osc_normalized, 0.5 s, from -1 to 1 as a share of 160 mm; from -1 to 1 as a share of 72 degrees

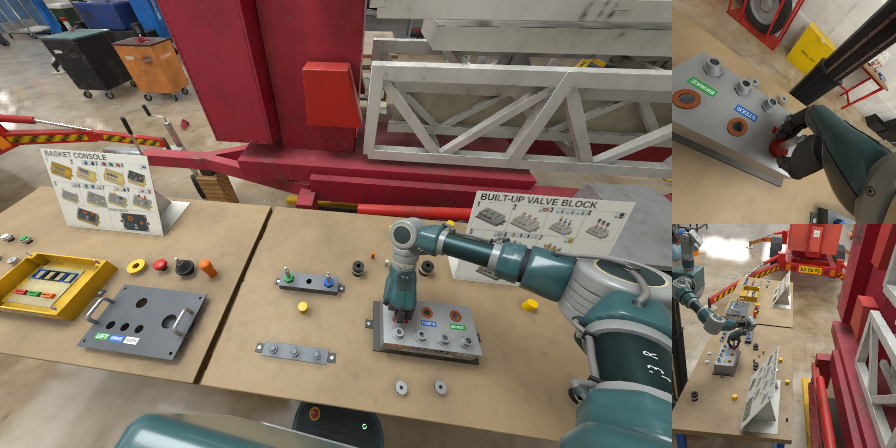R 388 -115 86, 0 -2 -100, -100 -4 0, 18, tips 8 30 123, 24 63 125, 7 63 125, -10 43 56, -22 42 51. Base. Camera 131 12 698, 64 13 -76, 19 -98 0

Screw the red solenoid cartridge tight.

[0.002, 0.001, 0.033, 0.000, 0.000, 0.000, 0.52, -0.126, -0.225, 0.093, 0.026, 0.130, 0.046, 0.005, 0.108, 0.043, 0.000, 0.000, 0.000, 0.000, 0.000, 0.000, 0.000, 0.000, 0.000]
